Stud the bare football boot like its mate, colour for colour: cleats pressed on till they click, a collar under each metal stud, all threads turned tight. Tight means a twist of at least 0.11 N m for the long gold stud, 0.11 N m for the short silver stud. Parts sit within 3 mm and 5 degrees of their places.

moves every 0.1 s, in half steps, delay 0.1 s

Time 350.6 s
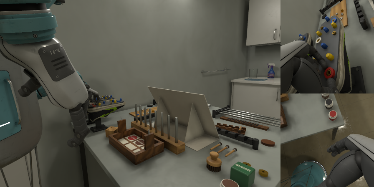C511 R462519313442565548571570492096t515488623i521606624m504606625e416489249 L422562491500600500458500409016t517475607i517431608m507457569e350531433

L500468500m500499503
L500458500
L500460500
L500472500
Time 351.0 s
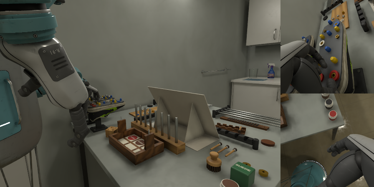C511 R462519313442565548571570492096t515488623i521606624m504606625e416489249 L422557491500600500458500409017t517476606i517431608m507456574e350529435

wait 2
L500500500
hold
R500498500 L500498500
R500488500e498490502 L500490500e504496500
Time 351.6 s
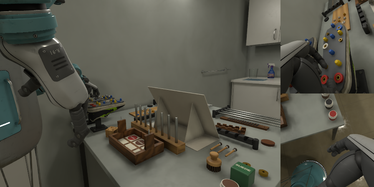C511 R462519313442565548571570492096t515488623i521606624m504606625e416489249 L422554491500600500458500409017t517476606i517431608m507456574e350528437

R500472500e496474504 L500474500e508488497
R498458500e494458504 L498460502e510480497
R498458500e494454504 L498456502e512478497
R500466500e497462506 L500464500e512482495
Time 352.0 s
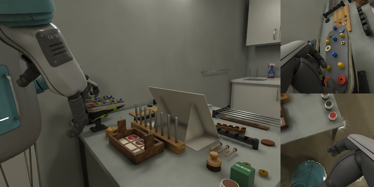C511 R462513313442565548571569492096t515488623i521606624m504606625e415484250 L422548491500600500458500409017t517476606i517431608m507456574e351526437

R502480500e498478504 L502478498e511492493
R502494500 Le510502495
hold
hold
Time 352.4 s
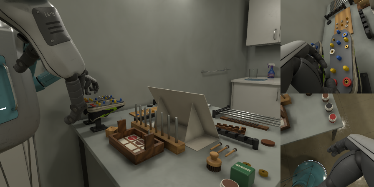C511 R462509313442565548571570492096t515488623i521606624m504606625e415478250 L422543491500600500458500409017t517476606i517431608m507456574e353523435

hold
hold
L511496511500492500500t500501500i500499499
L522492520500484500500
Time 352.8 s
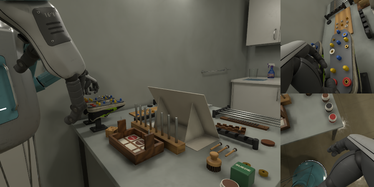C511 R462509313442565548571570492096t515488623i521606624m504606625e415479250 L422543491500600500458500409017t517476606i517431608m507456574e353524436

L530488528500478500500i500499500
L532486527500476500500
L530486526500478500500
L526490522500482500500
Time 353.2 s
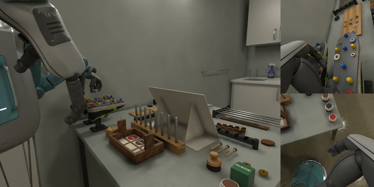C511 R462509313442565548571570492096t515488623i521606624m504606625e415479250 L429541496500600500473500404018t517476606i517430608m507456574e362525443

L515496515500490500500
hold
L500500500
hold
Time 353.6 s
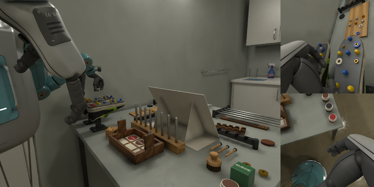C511 R462509313442565548571570492096t515488623i521606624m504606625e415479250 L431540499500600500479500402018t517476606i517430608m507456574e367525447

hold
B500503499
B499512495
B498525489
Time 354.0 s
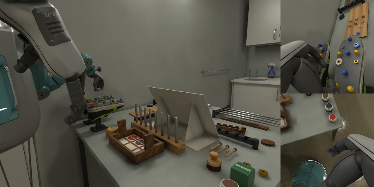C511 R462509314442565548571570492096t515488623i521606624m504606625e415479251 L432540499500600500479500402018t517476606i517430608m507456574e367525448

B497538484
B496549481
B496556478
B496561475
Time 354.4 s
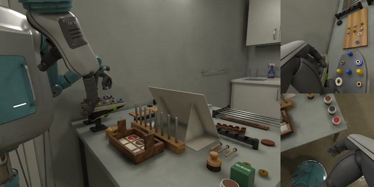C511 R465508326444565551571569489096t515488623i521606624m504606625e415479263 L445540513500600500474500404018t517476606i517430608m507456574e376525462

B496562474
B496560475
B496556477
B497549480
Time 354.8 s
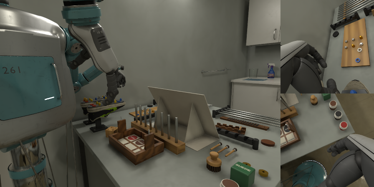C511 R472508344448565555570570483096t515488623i521606624m504606625e416479285 L466540532500600500466500406018t517476606i517430608m507456574e393525486

B497539483
B498527488
B499514494
hold
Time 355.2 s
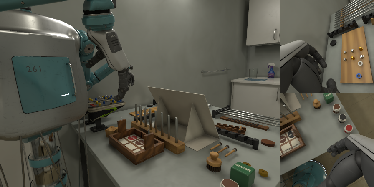C511 R476508355451566557569570480096t515488623i521606624m504606625e418479300 L479540543500600500462500407018t517476606i517430608m507456574e406525502

hold
hold
hold
hold
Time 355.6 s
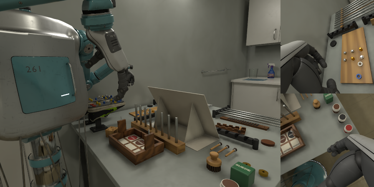C511 R476508354451565558569570480096t515488623i521606624m504606625e419478300 L478540542500600500462500407018t517476606i517430608m507456574e406525503

hold
hold
L513514509500498500500
L526530520500492500500
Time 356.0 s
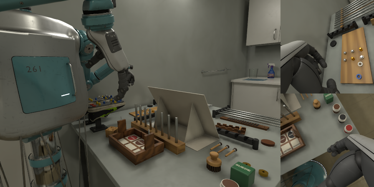C511 R476508354451565558569570480096t515488623i521606624m504606625e419478301 L479540542500600500462500407018t517476606i517430608m507456574e406525503

L534550527500482500500
L536562527500472500500
L534568527500466500500
L534568527502462500500
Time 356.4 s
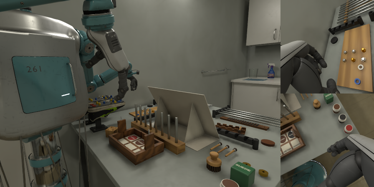C511 R476509354451565557569570480096t515488623i521606624m504606625e419479301 L486551548500600499476499403018t517476606i517430608m507456574e413528502

L534570525502462500500
L534570525502464500500
L532570525500464500500e562508493
L532570523500462500500e564504495
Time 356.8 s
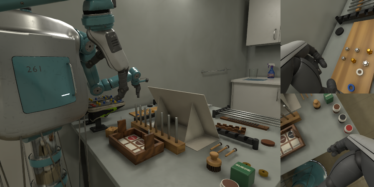C511 R476509354451565557569569480096t515488623i521606624m504606625e419479301 L493566553500600500503500400018t517476606i517430608m507456574e426532500

L530572524502462500500
L528574522502464500500
L524574518500466500500
L519574514500470498500
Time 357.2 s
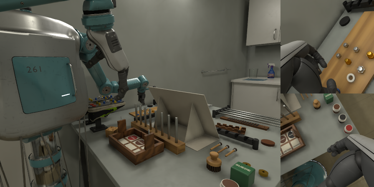C511 R476508354451565558569570480096t515488623i521606624m504606625e419479301 L499581558500600500530500405018t517476606i517430608m507456574e440532498

L515564511502480498500
L509552507502490500500
L502530504
hold
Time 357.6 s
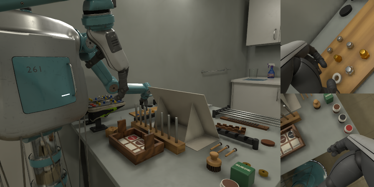C511 R476508354451565557569570480096t515488623i521606624m504606625e419479301 L502594560500600500542500409018t517476606i517430608m507456574e452530497

hold
hold
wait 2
L500502498
hold
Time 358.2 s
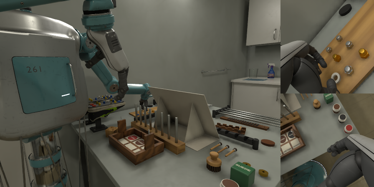C511 R476509354451565558569570480096t515488623i521606624m504606625e419479301 L502594560500600500542500409018t517476606i517430608m507456574e453530497

hold
hold
L500512498
L500524498
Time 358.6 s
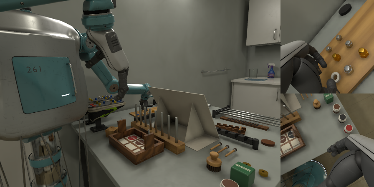C511 R476508354451565557569570480096t515488623i521606624m504606625e419479301 L502594560500600500542500409018t517476606i517430608m507456574e453530497

L500528498
L500524500
L498520500
L500516500
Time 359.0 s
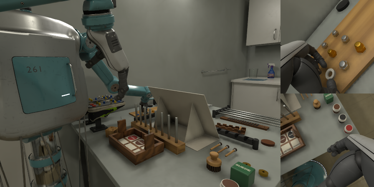C511 R476509354451565557569570480096t515488623i521606624m504606625e419479301 L501600560500600500542500409018t517476606i517430608m507456574e455529496

L500510500
L500506500
L500506500
hold
Li499499501
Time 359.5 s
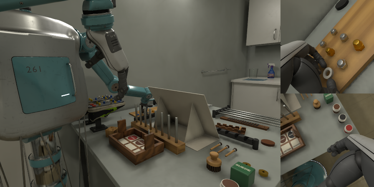C511 R476509354451565558569570480096t515488623i521606624m504606625e419479301 L502601560500600501542501409018t517476606i517431607m507456574e456529496

Lt500497501i500502501
Lt500495501i500504501
hold
Li501505501
Lt501498500i501505501
Lt501498500i501505500
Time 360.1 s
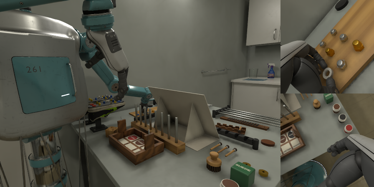C511 R476509354451565558569570480096t515488623i521606624m504606625e419479301 L502601560500600501542500409012t517473607i517435608m507456574e456529496

Lt500497500i500505500
Lt500499499i500502499
Lt501495497i501505497m500500498
Lt501491495i502509495m500500497
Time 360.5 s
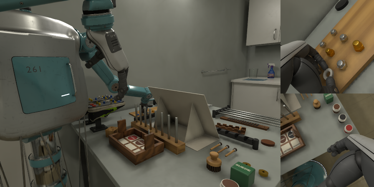C511 R476509354451565558569570480096t515488623i521606624m504606625e419479301 L502601560500600501542500409009t517471607i518438608m507456574e456529496

Lt501491496m500500497
Lt500490496i502512495m500500497
Lm500500497
Lm500500497
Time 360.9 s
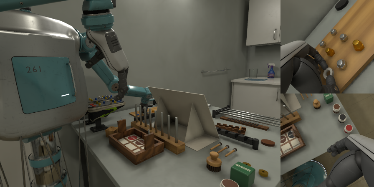C511 R476508354451565558569570480096t515488623i521606624m504606625e419479301 L502601560500600501542501409008t519470606i518438607m507456570e456529496

Lm500500497
hold
Lm500500497
hold
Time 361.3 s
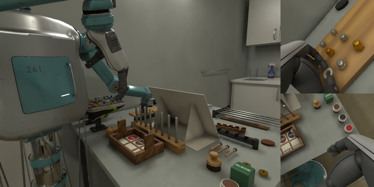C511 R476508354451565558569570480096t515488623i521606624m504606625e419479301 L502601560500600501542501409008t519470606i518438608m507456566e456529496

L498504498
L498498498m500499498
L498492500
L498484500
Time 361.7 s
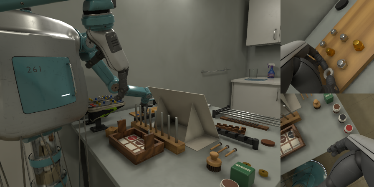C511 R476509354451565557569570480096t515488623i521606624m504606625e419479301 L501601560500600500542500409008t519470607i518438608m507455564e455529496

L500472500
L500462498
L500446500500504500500
L500428500500512500500
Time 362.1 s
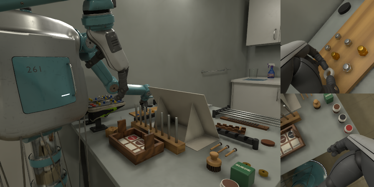C511 R476508354451565558569570480096t515488623i521606624m504606625e419479301 L501594560500600500542500409008t519470607i518438608m507455563e453530496

L500414502500520502500
L500406500500528502500e456494524
L500402500502530502500
L500400500502532500500
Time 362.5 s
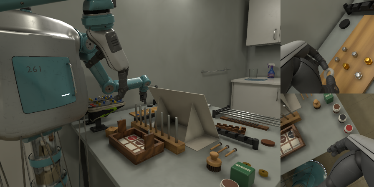C511 R476508354451565558569570480096t515488623i521606624m504606625e419479301 L501576560500600501526501404008t519470607i518438608m507455563e445530499

L502400500500532500500
L502400500500532500500
L502406500502528500500
L500416500502524500500e486476529
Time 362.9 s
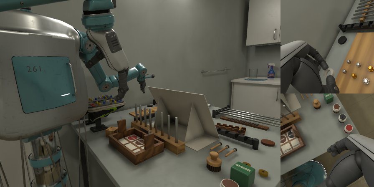C511 R476509354451565558569570480096t515488623i521606624m504606625e419478301 L502555560500600502504502400008t519470607i518438608m507455563e438528504

L500428502500518502500
L500442502500510502500
L500462500500504500500t499490495i502512493
hold
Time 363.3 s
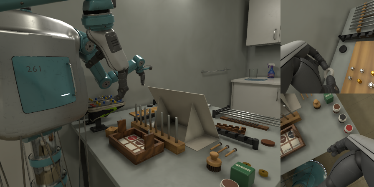C511 R476508354451565558569570480096t515488623i521606624m504606625e419478301 L502541560500600503493503400008t519470607i518438608m507455563e437523510

hold
hold
hold
B500499500
B501493503
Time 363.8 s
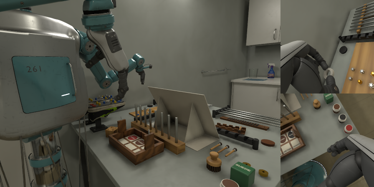C511 R476508354451565557569570480096t515488623i521606624m504606625e419478301 L502540560500600503492503400008t518470607i518438608m507455563e437523510

B502482508
B503468514
B505457518
B506448522
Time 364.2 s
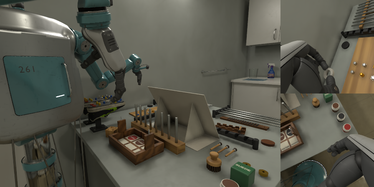C511 R474508349449565556569570482096t515488623i521606624m504606625e418478295 L493540555500600503495503400008t518470607i518438608m507455563e432523504

L500498498 B507442525
B508439527
B508439527
B507441525
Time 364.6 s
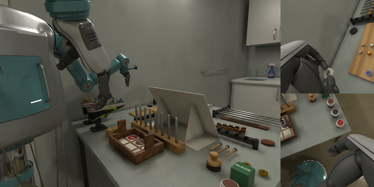C511 R467508331445565552571570487096t515488623i521606624m504606625e416478274 L471540538500600503503503400008t518470607i518438608m507455563e414523485

B506447523
B505455519
B504466515
B503478510
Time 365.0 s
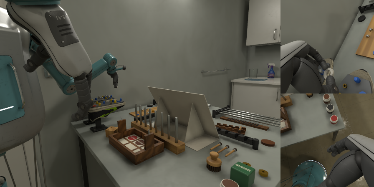C511 R463508316442565548571570492096t515488623i521606624m504606625e416478255 L453540523500600503510503401008t518470607i518438608m507455563e399523464

hold
Lt498490495
hold
hold
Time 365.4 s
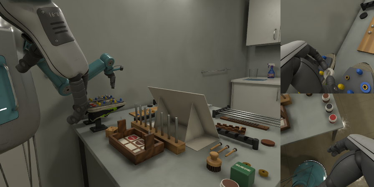C511 R463508314441565547571570493096t515488623i521606624m504606625e416478250 L450540521500600503511503401008t517470607i518438608m507455563e396523459

hold
hold
hold
hold
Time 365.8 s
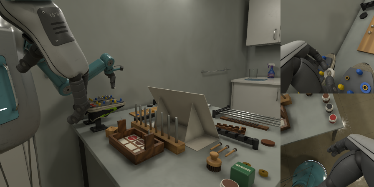C511 R463509314441565548571570493096t515488623i521606624m504606625e416478250 L450540521500600503511503401008t516470607i518438608m507455563e396523460

hold
hold
L497506484500496500500
L493516468498490500500
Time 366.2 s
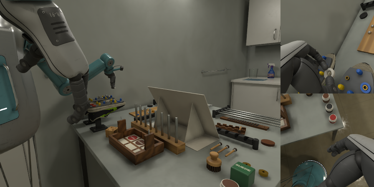C511 R463508314441565548572570493096t515488623i521606624m504606625e416478250 L450540520500600503511503401008t516470607i518438608m507455563e396523460

L490528453498484500500
L487536443498478500500
L489542443496476498500
L490542451496478498500
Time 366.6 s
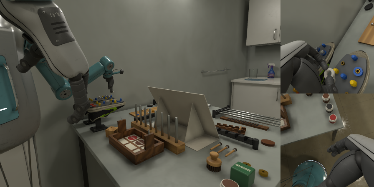C511 R463509314441565547572570493096t515488623i521606624m504606625e416478250 L448546510500600502524502403008t516470607i518438608m507455563e395527454

L494542470
L497538486
L500524496500498500500
L500510500500498500500
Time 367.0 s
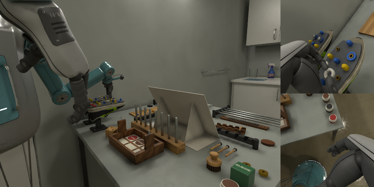C511 R463508314441565547572570493096t515488623i521606624m504606625e416478250 L447554504500600500531500405008t516470607i518438608m507455563e394532448

hold
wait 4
L500498502
hold
hold
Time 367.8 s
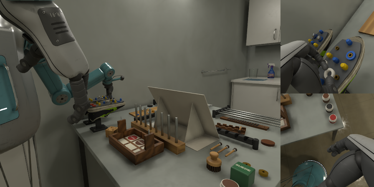C511 R463509314441565547572570493096t515488623i521606624m504606625e416478250 L447555504500600500532500405008t516470607i518438608m507455563e394532448

hold
L502514500e494498500
L502526500
L500528500
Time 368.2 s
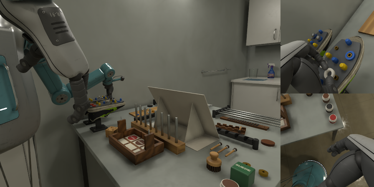C511 R463508314441565547572570493096t515488623i521606624m504606625e416478250 L447556505500600500532500405008t516470607i518438608m507455563e394532448

L498522500
L500514500
L500510500
L500508500
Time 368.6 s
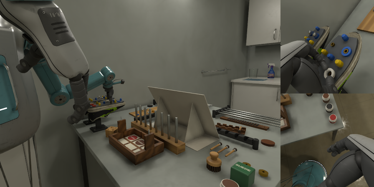C511 R463509314441565547571570493096t515488623i521606624m504606625e416478250 L447560505500600500532500405008t516470607i518438608m507455563e393533447

L500508500
L500506500
L500506500
L502506500
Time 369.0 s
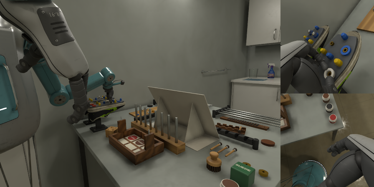C511 R463508314441565547572570493096t515488623i521606624m504606625e416478250 L447562505500600500532500405008t516470607i518438608m507455563e393533446

hold
Lt501491495
hold
hold
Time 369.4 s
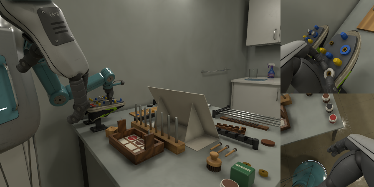C511 R463508314441565547572570493096t515488623i521606624m504606625e416478250 L447562505500600500532500405008t516470607i518438608m507455563e393533446

Lt500495498i501507497
Lt499500500i500501500
Lt500501500i500499500
Lt500502500i500498500
